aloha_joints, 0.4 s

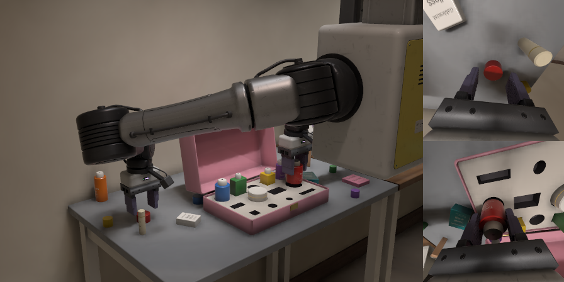R joints 51 38 -74 129 61 -101 84, 354 -121 93, 0 0 -100, 0 100 0, 46. L joints 73 52 -97 96 77 -71 47, 515 307 45, 0 0 -100, 1 100 0, 54. Torso joints 331. Base. Camera -498 897 580, 74 -61 -29, -64 -77 -1
[1.274, 0.904, -1.695, 1.671, 1.341, -1.234, 0.812, 0.58, 0.899, 0.657, -1.294, 2.244, 1.059, -1.759, 1.467, 0.49, 0.331, 0.000, 0.000, 0.000]

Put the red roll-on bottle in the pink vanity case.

[1.263, 0.883, -1.730, 1.641, 1.332, -1.190, 0.814, 0.58, 0.886, 0.656, -1.306, 2.228, 1.038, -1.742, 1.456, 0.42, 0.331, 0.000, 0.000, 0.000]
